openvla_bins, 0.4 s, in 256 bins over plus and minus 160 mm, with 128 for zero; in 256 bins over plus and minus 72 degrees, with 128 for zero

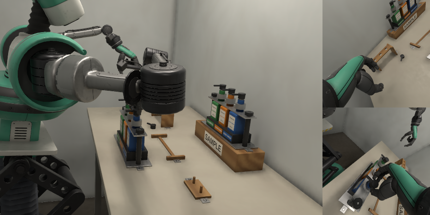R -85 7 1107, -5 96 27, -42 -27 87, 23, tips 15 27 124, 24 66 125, 6 63 125, -10 40 66, -21 39 60. L -161 -166 1533, -6 96 27, -100 -4 -8, 45, tips 15 -17 124, 24 -77 125, 6 -77 126, -10 -40 66, -22 -39 59. Base. Camera 1293, 6 -96 -27

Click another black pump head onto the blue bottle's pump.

128 126 128 128 128 128 14 128 132 127 127 125 128 128 127 128 128 128 125 129 128 125 128 128 128 128 128 128 120 128 128 128 128 128 128 128 128 128 128 128 128 128 128 128 128 128 128
